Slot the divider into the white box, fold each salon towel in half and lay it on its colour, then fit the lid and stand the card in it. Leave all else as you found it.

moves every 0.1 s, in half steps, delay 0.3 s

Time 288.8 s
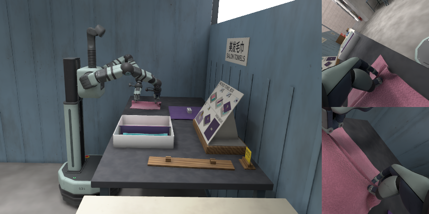C516 R492623748500600500506500600000t513532602i514549604m505537553r491535547e438551684 L449623751500600500507500600000t513466602i513449604m505462553r491465548e423543830

R501406480500496500500t501513496 L501406473498494501500e484470487
R502410475500492500500 L502410463501492502500t501489496i503514495e490470478
R502410470500490500500i501486494 L505412456501490502500e494468468
R500424471500492500500t500513495 L504426459500490500500
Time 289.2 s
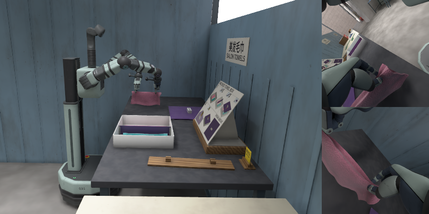C516 R491602747500600500506500600000t514532603i514549604m505537553r491536547e433540683 L449602749500600500506500600000t513466603i513449605m505462553r491464547e416534830

R500446478500494500500i502485494 L502446470i501515494
R500470488 L501468483500496500500
L500488493500498500500
R497498499t501513495 Lt501488496
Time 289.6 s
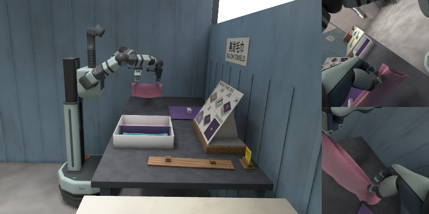C516 R492584741500600500500500600000t513533603i513549605m505537553r491536547e430534682 L450585741500600500499500600000t514466603i515449605m505462553r491464547e413527825

L498500501
hold
hold
hold
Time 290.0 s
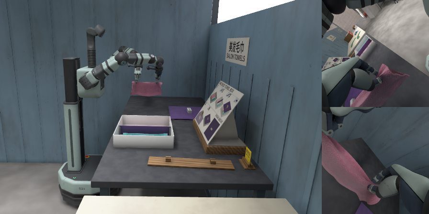C516 R492582740500600500499500600000t514533603i514549605m505537553r491536547e429533683 L451582739499600500498500600000t513465603i513449605m506462553r491464547e413525823

R498500501
hold
L497500502i503516494
hold
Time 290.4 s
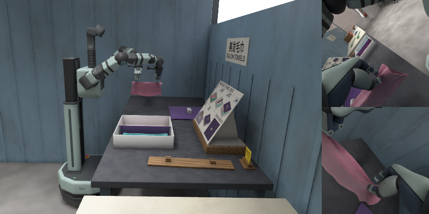C516 R492582740500600500499500600000t514533603i514549605m505537553r491536547e429533683 L450582739500600500498500600000t513465603i513449605m506462553r491464547e413525823

L497498499
Lt501488495
hold
hold
